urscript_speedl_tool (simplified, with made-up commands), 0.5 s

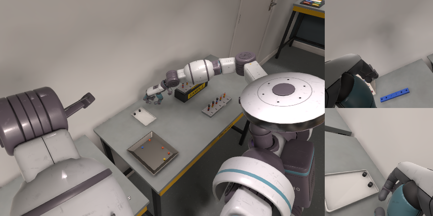R -89 1069 1146, -9 100 1, -99 -9 14, 6, tips 24 39 133, 26 77 136, 9 54 92. L -281 456 304, 0 100 0, 83 0 -56, 119, tips 21 14 152, 30 -130 154, 6 -130 154. Base. Camera 1130, -1 70 72, 100 2 0

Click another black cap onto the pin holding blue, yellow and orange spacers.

right: speedl(in_tool([0.038, 0.162, 0.063, -0.01, 0.02, -0.27]), a=5)
right: rq_move(241)
right: set_thumb([0.000, 0.000, 0.000])
right: set_index([0.000, 0.000, 0.000])
right: set_middle([0.000, 0.000, 0.000])
left: speedl(in_tool([0.000, 0.000, 0.000, 0.00, 0.00, 0.00]), a=5)
left: rq_move(0)
left: set_thumb([0.000, 0.000, 0.000])
left: set_index([0.000, 0.000, 0.000])
left: set_middle([0.000, 0.000, 0.000])
set_base([0.000, 0.000, 0.000])
